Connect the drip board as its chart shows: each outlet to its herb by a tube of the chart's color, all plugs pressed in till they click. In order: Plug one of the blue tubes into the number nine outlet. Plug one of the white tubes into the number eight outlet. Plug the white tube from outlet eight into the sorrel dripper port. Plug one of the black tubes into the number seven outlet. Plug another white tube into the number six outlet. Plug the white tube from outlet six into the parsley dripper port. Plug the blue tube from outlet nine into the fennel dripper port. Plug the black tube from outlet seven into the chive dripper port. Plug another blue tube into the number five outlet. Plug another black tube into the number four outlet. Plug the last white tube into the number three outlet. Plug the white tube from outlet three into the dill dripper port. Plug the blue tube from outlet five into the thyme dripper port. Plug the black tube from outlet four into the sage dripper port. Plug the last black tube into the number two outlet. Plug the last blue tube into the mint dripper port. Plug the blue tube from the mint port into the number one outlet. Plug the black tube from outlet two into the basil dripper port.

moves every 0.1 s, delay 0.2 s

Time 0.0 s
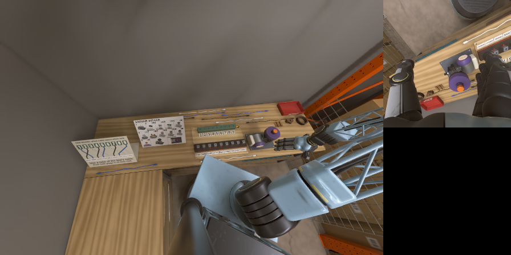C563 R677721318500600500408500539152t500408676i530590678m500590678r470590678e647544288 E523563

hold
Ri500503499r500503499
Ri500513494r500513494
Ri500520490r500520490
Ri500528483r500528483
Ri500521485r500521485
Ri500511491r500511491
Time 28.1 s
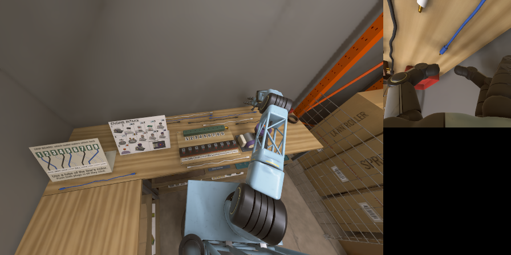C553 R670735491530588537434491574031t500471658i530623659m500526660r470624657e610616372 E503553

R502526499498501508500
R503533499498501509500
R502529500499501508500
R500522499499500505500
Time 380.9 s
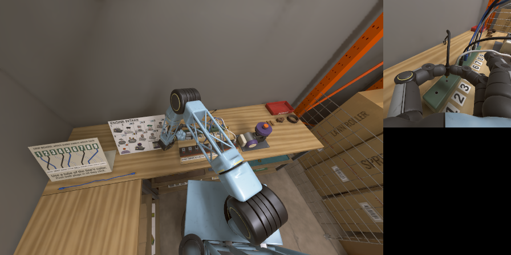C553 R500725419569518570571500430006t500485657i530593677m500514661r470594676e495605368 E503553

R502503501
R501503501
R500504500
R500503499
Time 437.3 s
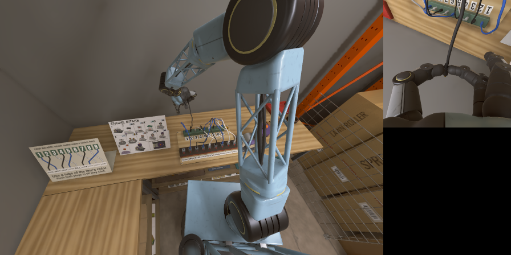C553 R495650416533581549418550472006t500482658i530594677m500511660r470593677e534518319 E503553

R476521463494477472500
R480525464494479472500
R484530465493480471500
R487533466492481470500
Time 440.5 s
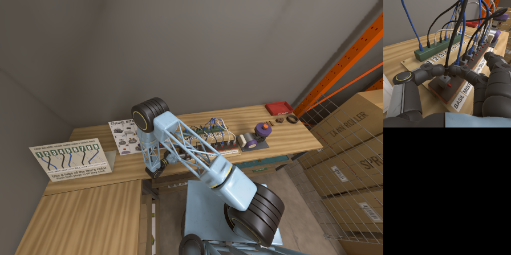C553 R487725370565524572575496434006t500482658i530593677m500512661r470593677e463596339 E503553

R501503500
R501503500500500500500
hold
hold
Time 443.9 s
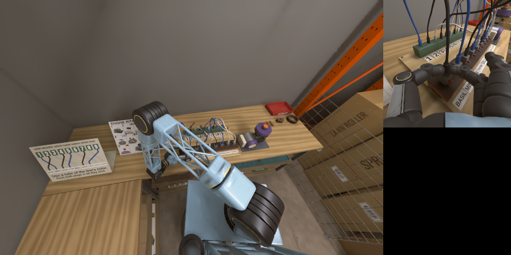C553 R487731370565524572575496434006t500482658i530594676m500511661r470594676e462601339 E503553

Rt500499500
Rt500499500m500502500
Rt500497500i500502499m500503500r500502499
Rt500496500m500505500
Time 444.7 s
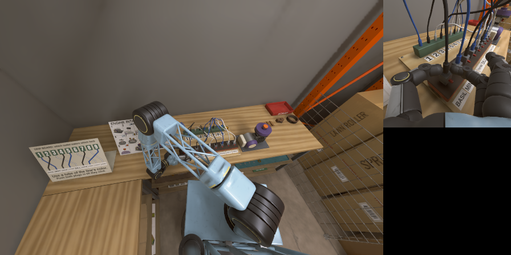C553 R487731370565524572575496434016t500478658i530596675m500517661r470596675e462601339 E503553

Ri500515490r500513491
R501497500i500512490r500510493
R502493500i500509493r500507495
R502489500i500503497
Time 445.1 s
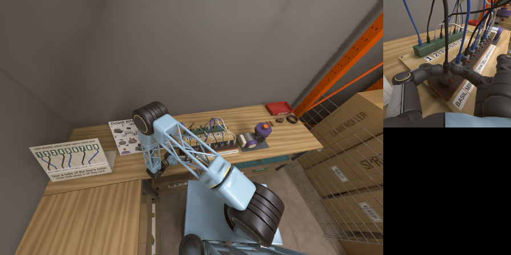C553 R487731370565524572575496434014t500480658i530618662m500517660r470617662e462601339 E503553

R503487500i500505496r500503498
R502490500i500503497
hold
hold
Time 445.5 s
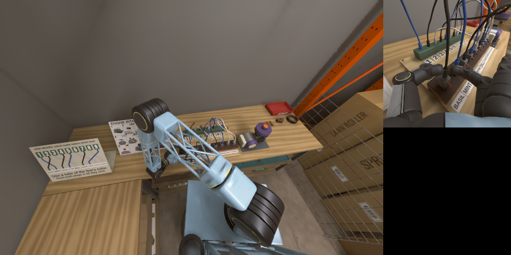C553 R488726370564524573575496434013t500481658i530623659m500517660r470624658e463597339 E503553

Rt500502500m500497500r500500499
Rt500505500m500495500
Rm500495500
Rt500499500m500495500
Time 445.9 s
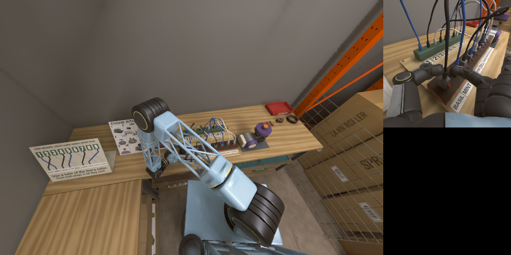C553 R488726370565524572575496434011t500481658i530624657m500516660r470623659e463596339 E503553

R501500500m500495500
Rt500500499m500498499
Rt500506497i500496504m500492495r500503497
Rt500509496i500493506m500490493r500498502
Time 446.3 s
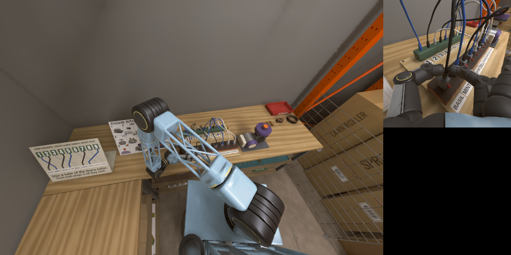C553 R488726370565524572575496434005t500482658i530625657m500510661r470619662e463596339 E503553

Rt500509496i500493506m500489494r500495504
Rt500509496i500492506m500489494r500494505
Rt500510495i500492506m500486492r500494504
Rt500512493i500492506m500484490r500495504
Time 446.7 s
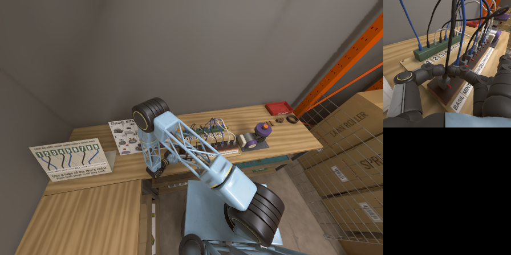C553 R488726370564524573575496434002t500484658i530618663m500509659r470615665e463596339 E503553

Rt500514492i500492505m500481488r500497502
Rt500516491i500492505m500479486
Rt500517489i500493504m500477484
Rt500518489i500492504m500477484r500498501
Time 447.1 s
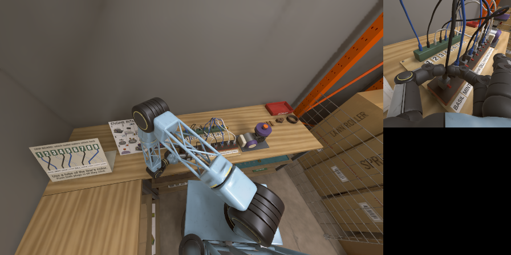C553 R488726370564524573575496434001t500484658i530608670m500508659r470608670e463596339 E503553

hold
Ri500494503m500477484r500497502
Ri500494502r500496502
hold
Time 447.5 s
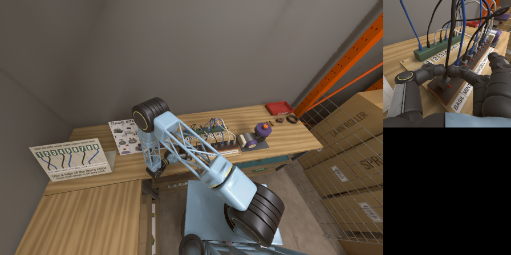C553 R488726370564524573575496434000t500485658i530600674m500508659r470606671e463596339 E503553

R500502500
R500504500m500476484r500497501
R501506500r500496502
R501508499
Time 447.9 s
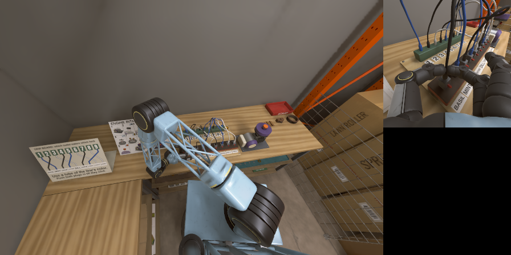C553 R488726371565524573575496434000t500485658i530594676m500508659r470602673e463596339 E503553

R500509499r500496502
R500508499
R500508499
R500507499
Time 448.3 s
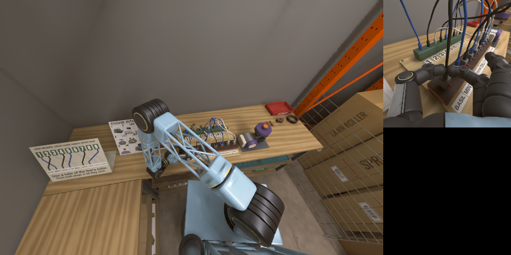C553 R488727371565524573575497434000t500485658i530594676m500508659r470598675e463598339 E503553

R500505499r500498500
R500504499
R500503499
hold
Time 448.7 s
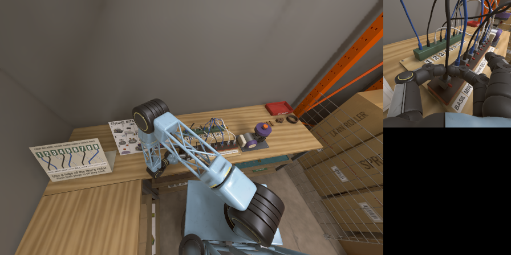C553 R488727371565524572575496434000t500485658i530594676m500508659r470595676e463598339 E503553

hold
R500502499t500517490i500501500m500478485r500501500
R500500500t500508495i500510496m500489492r500510495
Rt500494498i500522488m500508499r500522488
Rt500486499i500521487m500519501r500521487
Rt500484500i500520485m500520501r500516489
R499499498r500511491
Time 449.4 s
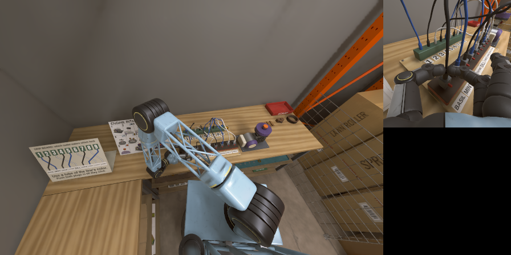C553 R488727371565524572575496434005t500483657i530609669m500511658r470610668e463597339 E503553

R489497487t500495501m500505501
R478493474
R469483464
R467473461
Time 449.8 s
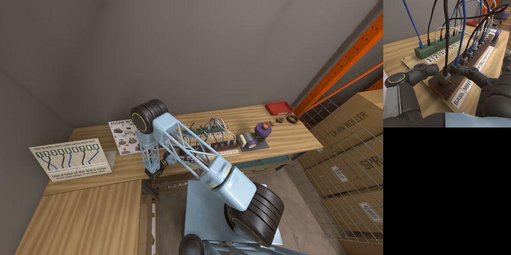C553 R485726367564524573575496434035t500470658i530624657m500528660r470624658e462597338 E503553

R476459464
R487448468
R495451466
R498461462
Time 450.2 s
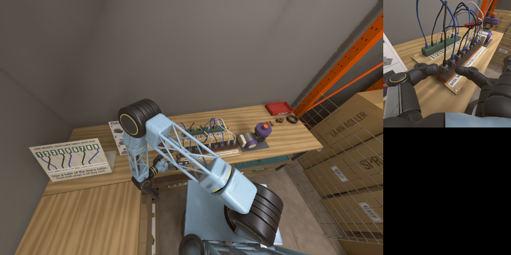C553 R473712351564524573576496435035t500470658i530624657m500528660r470624657e458588328 E503553

R498473466e501481486
R500481475
R501490488
R500496496
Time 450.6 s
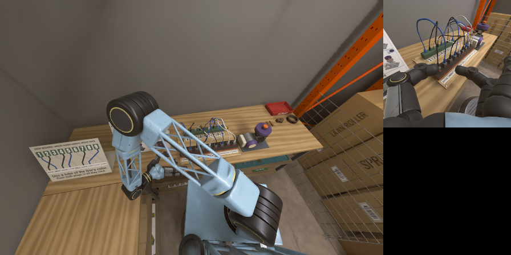C553 R472697337564525573576496435035t500470658i530624657m500528660r470624657e460574320 E503553

hold
R501500500
hold
hold
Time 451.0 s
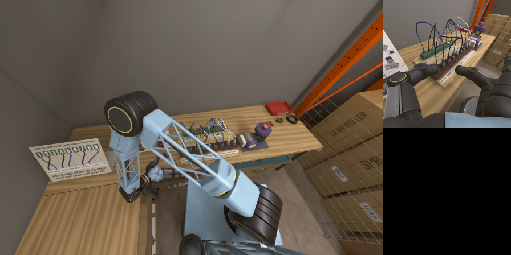C553 R472695334564524573575496434035t500470658i530624657m500528660r470624657e460572318 E503553

R500500500
hold
hold
hold
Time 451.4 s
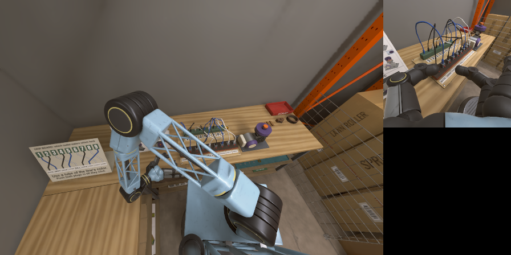C553 R472695334564524573575496434035t500470658i530624657m500528660r470624657e459572318 E503553

hold
hold
hold
hold
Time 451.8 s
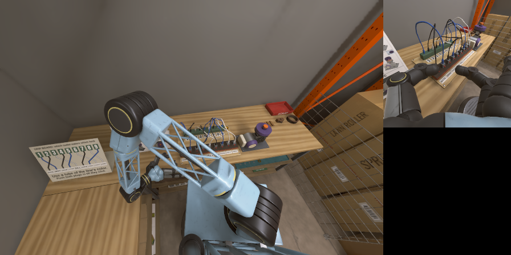C553 R472695334564524573575496434035t500470658i530624657m500528660r470624657e459572319 E503553

done
